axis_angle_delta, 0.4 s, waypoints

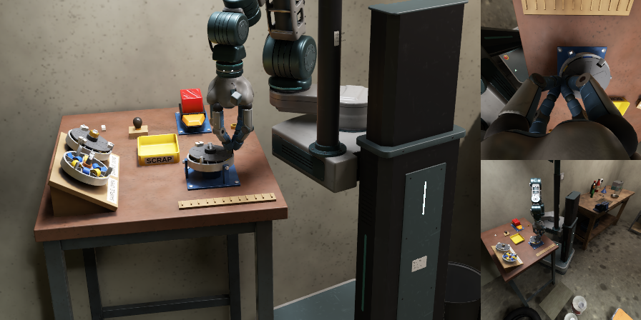R 11 380 87, 0 1 -100, 91 40 0, 2, tips 0 -10 159, 11 0 158, 0 11 158, -11 0 159. Base. Camera -1363 1110 714, 81 -44 -40, -49 -87 -3

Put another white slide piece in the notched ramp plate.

position: 0.4 0.1 1.2; rotation: 0.47 0.49 -0.73 0.7; gripper: 1.9; thumb: 0.0 -1.2 -0.1; index: 1.1 0.0 -0.1; middle: 0.0 1.0 -0.1; ring: -1.1 0.0 -0.1
